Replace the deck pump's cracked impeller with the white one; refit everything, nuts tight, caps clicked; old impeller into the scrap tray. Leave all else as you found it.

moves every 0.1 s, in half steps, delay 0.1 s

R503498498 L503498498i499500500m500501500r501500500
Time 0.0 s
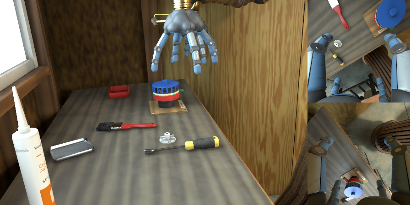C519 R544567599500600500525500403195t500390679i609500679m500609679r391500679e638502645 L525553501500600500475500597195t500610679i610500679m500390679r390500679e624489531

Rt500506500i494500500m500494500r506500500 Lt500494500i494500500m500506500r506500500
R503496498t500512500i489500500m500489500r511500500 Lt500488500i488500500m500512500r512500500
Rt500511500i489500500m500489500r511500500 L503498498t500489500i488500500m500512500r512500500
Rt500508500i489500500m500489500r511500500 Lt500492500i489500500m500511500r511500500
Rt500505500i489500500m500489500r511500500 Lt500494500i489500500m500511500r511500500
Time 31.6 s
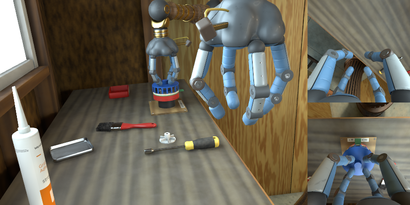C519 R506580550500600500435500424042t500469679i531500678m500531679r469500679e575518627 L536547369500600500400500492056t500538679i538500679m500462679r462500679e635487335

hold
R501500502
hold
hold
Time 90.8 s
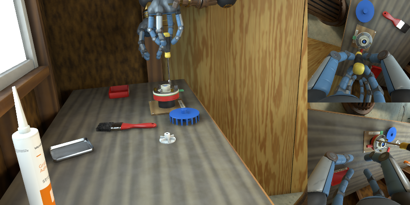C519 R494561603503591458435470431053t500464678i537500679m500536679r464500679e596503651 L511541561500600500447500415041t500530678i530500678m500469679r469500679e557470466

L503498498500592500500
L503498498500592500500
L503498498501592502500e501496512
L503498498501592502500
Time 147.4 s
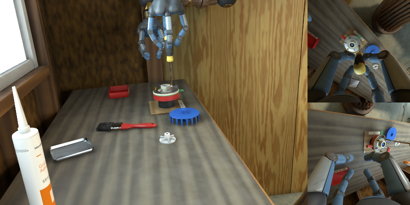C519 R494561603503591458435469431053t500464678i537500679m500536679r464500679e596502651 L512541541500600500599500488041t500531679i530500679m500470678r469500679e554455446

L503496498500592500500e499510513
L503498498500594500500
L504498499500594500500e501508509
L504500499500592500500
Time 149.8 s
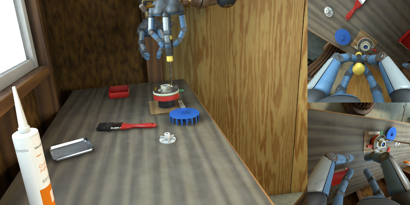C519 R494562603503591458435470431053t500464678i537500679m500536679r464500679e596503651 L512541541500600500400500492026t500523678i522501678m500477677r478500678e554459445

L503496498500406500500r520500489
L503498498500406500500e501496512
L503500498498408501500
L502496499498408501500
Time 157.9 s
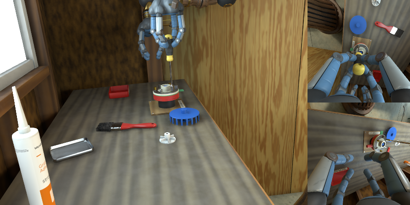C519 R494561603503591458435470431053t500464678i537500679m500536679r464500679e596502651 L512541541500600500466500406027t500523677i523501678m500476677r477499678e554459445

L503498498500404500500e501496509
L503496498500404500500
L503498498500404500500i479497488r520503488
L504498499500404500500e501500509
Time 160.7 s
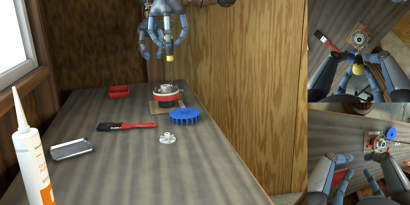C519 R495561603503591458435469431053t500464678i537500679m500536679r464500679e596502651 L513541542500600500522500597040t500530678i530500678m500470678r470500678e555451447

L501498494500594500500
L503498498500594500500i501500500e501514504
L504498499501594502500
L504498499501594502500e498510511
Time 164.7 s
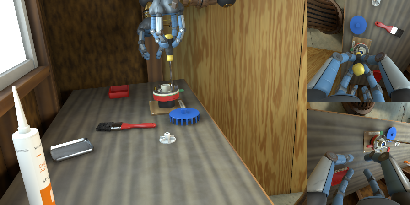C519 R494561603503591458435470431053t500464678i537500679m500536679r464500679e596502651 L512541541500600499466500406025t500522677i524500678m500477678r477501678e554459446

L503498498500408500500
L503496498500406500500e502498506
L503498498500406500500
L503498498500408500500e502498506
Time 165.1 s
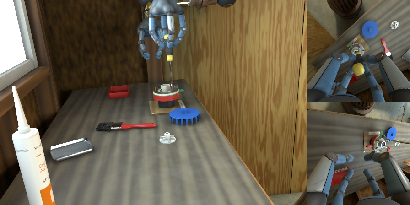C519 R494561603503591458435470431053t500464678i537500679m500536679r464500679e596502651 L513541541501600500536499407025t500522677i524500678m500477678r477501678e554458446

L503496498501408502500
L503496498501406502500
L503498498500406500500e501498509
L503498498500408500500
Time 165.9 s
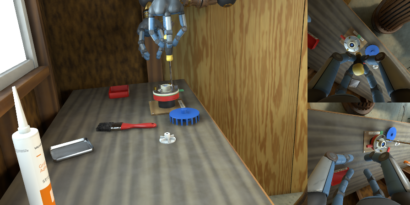C519 R494561603503591458435470431053t500464678i537500679m500536679r464500679e596502651 L513541542501600500598499522025t500522677i524500678m500477678r477501678e554455446

L503496498501408502500
L503496498500408500500e501498509
L503498498500406500500
L503496498500406500500t500489494i480500489m499518490r520498489e501494512
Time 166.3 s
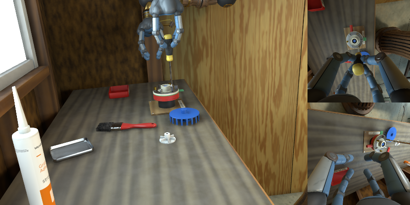C519 R494561603503591458435470431053t500464678i537500679m500536679r464500679e596502651 L512541542500600500566500575025t500522677i524500678m500477678r477501678e554454446

L505496496500408500500t500495498i491500496m499508496r509499496
L504498499500408500500t500501500i500500501m500499500r499500500e504470519
L503498498500424500500i501500500e506454525
L502496496498462501500t500502500i502500500m500499500r499500500
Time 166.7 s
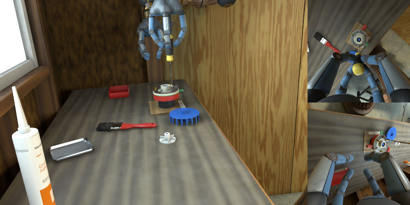C519 R494561603503591458435470431053t500464678i537500679m500536679r464500679e596502651 L513541542500600500497500600029t500523678i526500679m500475678r475501678e555447448

L503498498t500502499i502500499m500499499r499500499
Lt500504499i503500499m500497499r497500499
Lt500503500m500497500r496500500
Li502500500r497500500
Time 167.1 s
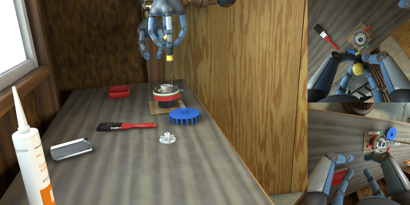C519 R494561603503591458435470431053t500464678i537500679m500536679r464500679e596502651 L512541542500600500493500600034t500527677i528500678m500473677r472501678e555446448

Lt500502501i502500501m500498501r498500501
Lt500503501m500498501r499499501
L504498499501512502500m500498501r499499501
L503498498500548500500e497530502
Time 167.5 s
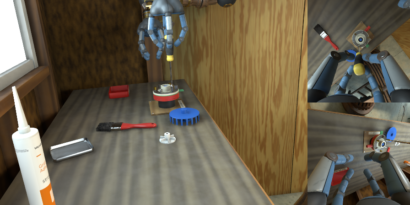C519 R494561603503591458435469431053t500464678i537500679m500536679r464500679e596502651 L513541542499600500497500600039t500530678i530500679m500471678r470500679e555446448

L503498498500580500500e494562495
L502500496500592500500
L502500496500594500500
L503498498500594500500
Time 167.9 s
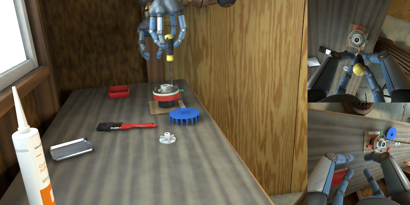C519 R494561603503591458435470431053t500464678i537500679m500536679r464500679e596502651 L512541541500600500559500581040t500530678i530500679m500470679r470500679e554455446

L504498499500594500500e500512510
L506498498500594500500
L503498498500594500500e502506506
L502498496500594500500
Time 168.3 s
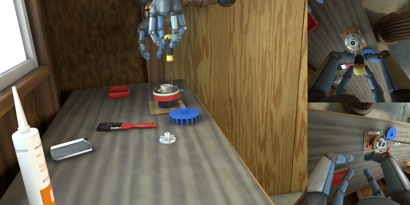C519 R495561603503591458435469431053t500464678i537500679m500536679r464500679e596502651 L513541542500600500598500522040t500530678i530500679m500470679r470500679e554457445

L503496498500594500500
L503498498500594500500e499508513
L503498498500594500500
L504498499500594500500e501506512
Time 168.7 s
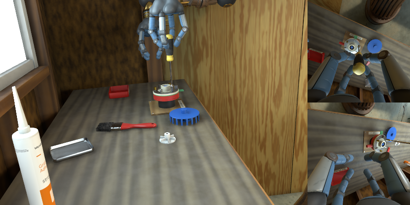C519 R494561603503591458435470430053t500464678i537500679m500536679r464500679e596501651 L512540541500600500588500452040t500530678i530500679m500470679r470500679e554458445

L504500499500594500500
L502498499501594502500e500506510
L503498498500594500500
L505498496500594500500e499508513
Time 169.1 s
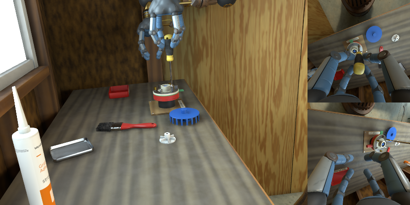C519 R494561603503591458435469431053t500464678i537500679m500536679r464500679e596502651 L512541542500600500534500406040t500530678i530500679m500470679r470500679e554459445

L503498498500594500500
L503496498501594502500e500504510
L503498498501596502500
L503498498500596500500e501504512
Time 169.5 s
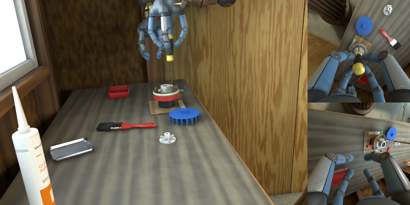C519 R494561603503591458435470431053t500464678i537500679m500536679r464500679e596502651 L513541541500600500462500407040t500530678i530500679m500470679r470500679e554460445

L503498498500594500500
L502498499501594502500
L503498498501594502500e499506508
L505498496500594500500
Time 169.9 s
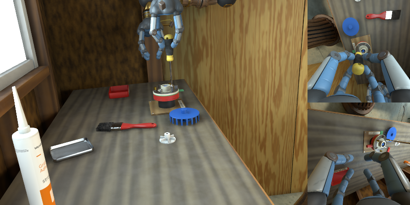C519 R494561603503591458435470431053t500464678i537500679m500536679r464500679e596502651 L512541542500600500410500456040t500530678i530500679m500470679r470500679e554461445

L503498498500594500500e500502510
L504500499500594500500
L504496499501594502500t500496500i495500500m500505500r505500500e499504508
L503498498501594502500
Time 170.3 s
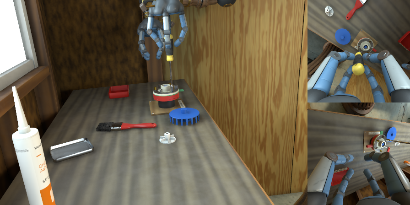C519 R494561603503591458435470431053t500464678i537500679m500536679r464500679e596502651 L513541542500600500403500526039t500529679i529500679m500471679r471500679e554461445

L502498496500578500500t500496500i495500500m500505500r505500500e500504510
L503498498500542500500t500496500i496500500m500504500r504500500
L504498499501498502500t500497499i495500498m500505498r505500498
L503498498500448500500t500492496i487500493m500514493r513500493
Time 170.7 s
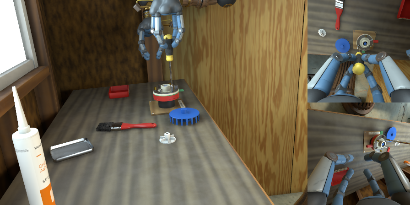C519 R494561603503591458435470431053t500464678i537500679m500536679r464500679e596502651 L513541542500600500417500556030t500525679i524500679m500475679r476500679e554461445

L503498498500416500500t500486492i480500488m500522487r520500488e500502510
L503496498500406500500t500486492i479500488m499522487r520500488
L503496498500406500500e500498510
L503496498500406500500r519500490
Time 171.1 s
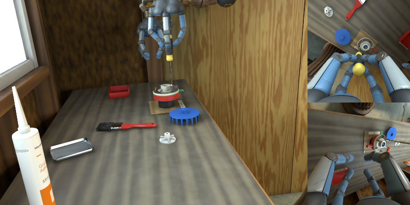C519 R494561603503591458435470431053t500464678i537500679m500536679r464500679e596502651 L512541541500600500400500492026t500523677i522501677m500477678r479500677e554461445

Re492502496 L504496499500404500500i481499489e501498512
L504498499500404500500
L503498498500406500500e499502513
L503498498500406500500
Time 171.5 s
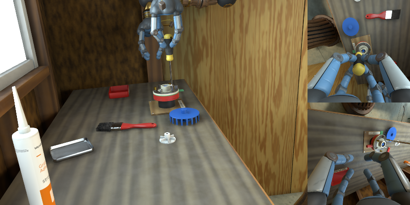C519 R494561603503591458435469431053t500464678i537500679m500536679r464500679e596502651 L513541542500600500431500427026t500523677i522500677m500477678r479500677e554460445

Re489498495 L503498498500406500500e501498512
L505498496500406500500
L503496498500406500500e501498509
L503496498500406500500
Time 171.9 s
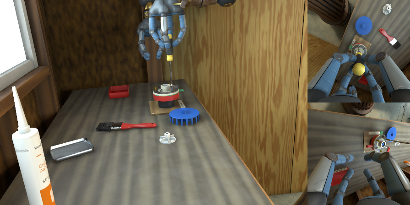C519 R494561603503591458435470431053t500464678i537500679m500536679r464500679e596502651 L513541541500600500496500400026t500523677i522500677m500477678r479500677e554459445

L503496498500406500500e499502513
Re492500493 L503496498500406500500
L503498498500404500500e501496512
L503498498502404499500
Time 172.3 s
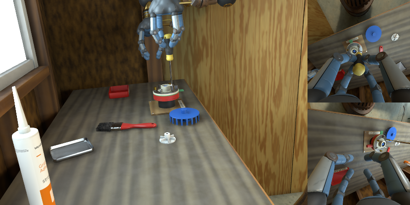C519 R495562603503590458435470431053t500464678i537500679m500536679r464500679e596502651 L513541541500600499564499423026t500523677i522500677m500477678r479500677e554458446

L503496498502406499500
L503498498500406500500e502498506
L503498498500406500500
L504498499500406500500e501496509
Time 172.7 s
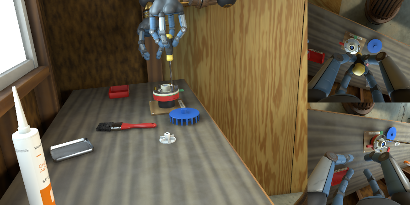C519 R494561603503591458435470430053t500464678i537500679m500536679r464500679e596502651 L513541541501600500599499484026t500523677i522500677m500477678r479500677e554458446

L503498498501406502500
L503496498501406502500i481498490m500521488r518501490
L503496498500406500500e501496509
L503496498500406500500
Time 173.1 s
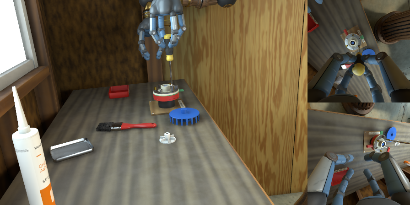C519 R494561603503591458435470431053t500464678i537500679m500536679r464500679e596502651 L513541541500600500584500554026t500523677i522500677m501477678r479500677e554456445

L503496498500406500500e501496509
L505498496500406500500
L503498498500406500500e501496509
L503498498501404502500
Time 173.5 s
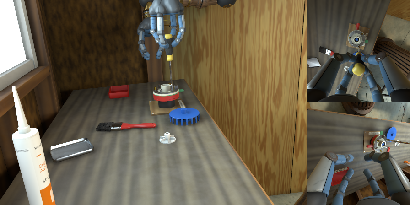C519 R494561603503591458435470431053t500464678i537500679m500536679r464500679e596502651 L513541541500600500528500596026t500523677i522500677m500477678r479500677e554455446

L504496499501424502500
L504498499500462500500
hold
Lt500488494i484498492m500519490r516501492
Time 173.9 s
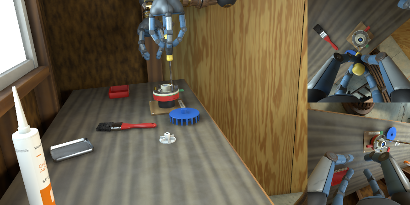C519 R494561603503591458435470431053t500464678i537500679m500536679r464500679e596502651 L513541542500600500492500600026t500523677i522500677m500477678r479500677e554455446

L503496498t500491495i488498494m500515492r512501494
hold
hold
L502496496r512501494
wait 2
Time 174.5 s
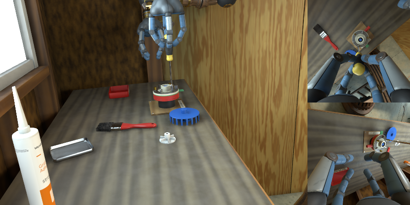C519 R494561603503591458435470431053t500464678i537500679m500536679r464500679e596502651 L512541541500600500493500600027t500524678i522500678m500477678r478500677e554455446

hold
L503496498500506500500
L503494498500510500500
L503492498
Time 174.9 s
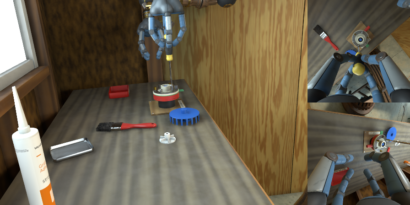C519 R494561603503591458435470431053t500464678i537500679m500536679r464500679e596502651 L512540541500600500497500600027t500524678i522500678m500477678r478500677e554455446

L503488498
L503482498
L505476496e501486509
L504462492500502500500t500489494i487498493m500516491r513501493
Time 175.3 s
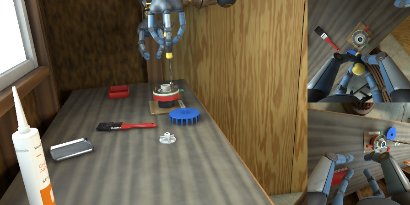C519 R494561603503591458435470431053t500464678i537500679m500536679r464500679e596502651 L512537541500600500497500600027t500524678i522500678m500477678r478500677e554453445

L507452482500504500500t500488494i485498492m500518490r515501492
L512464449500504500500t500486493i482498491m500521489r517501491
L516484414500504500500t500486492i481498490m500522488r518501490e503482423
L520496396500504500500
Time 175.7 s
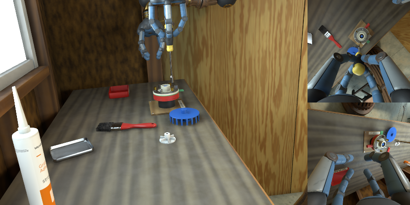C519 R494561603503590457435469431053t500464678i537500679m500536679r464500679e596502651 L514530531500600500501500600027t500524677i522500678m500477678r479500677e555447434

L521500393500504500500
L520502396500506500500e514500411
L521502400499506498500e519494414
L521500400499504498500e521496420
